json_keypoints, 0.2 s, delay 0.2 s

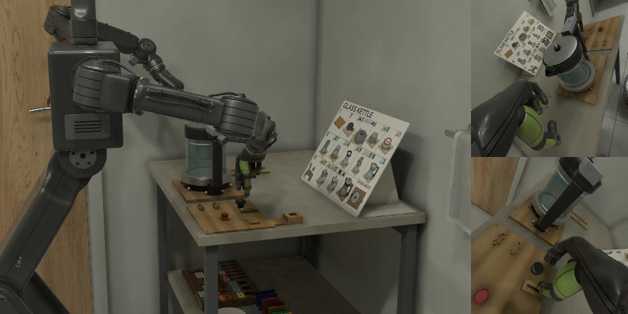R 450 62 64, -1 1 -100, -2 100 1, 40, tips 15 19 125, 24 74 126, 7 74 126, -10 40 67, -21 39 60. L 297 493 223, -1 0 -100, -80 61 1, 20, tips 17 -23 106, 17 -72 107, 6 -44 74, -10 -40 66, -21 -39 60. Base. Camera 2 -1766 623, 22 95 -24, 97 -22 0
{"right": {"points": [451.4, 61.5, 183.6, 450.5, 32.6, 63.4, 449.1, 92.3, 63.9], "thumb": [15.1, 19.3, 124.6], "index": [23.7, 74.0, 125.6], "middle": [6.6, 74.0, 125.6], "ring": [-9.7, 40.1, 66.6], "little": [-21.3, 39.0, 60.1]}, "left": {"points": [297.8, 493.3, 342.9, 280.9, 505.5, 223.0, 312.9, 481.1, 222.8], "thumb": [16.9, -22.5, 106.0], "index": [16.9, -72.0, 107.4], "middle": [6.1, -43.7, 74.1], "ring": [-9.7, -40.1, 65.9], "little": [-21.0, -38.7, 59.8]}, "base": [0.0, 0.0, 0.000]}

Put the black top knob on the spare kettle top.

{"right": {"points": [451.9, 68.3, 179.5, 451.8, 40.2, 59.1, 448.5, 99.5, 59.9], "thumb": [15.3, 19.6, 123.8], "index": [24.4, 74.1, 125.2], "middle": [6.5, 74.2, 125.8], "little": [-21.1, 39.0, 60.2]}, "left": {"points": [297.7, 492.8, 343.2, 280.7, 505.1, 223.3, 312.8, 480.6, 223.1], "thumb": [17.0, -22.5, 106.0], "index": [17.3, -72.3, 108.0], "middle": [6.1, -43.7, 74.2], "ring": [-9.7, -40.1, 65.8], "little": [-20.7, -38.6, 59.8]}, "base": [-0.1, -0.1, 0.000]}
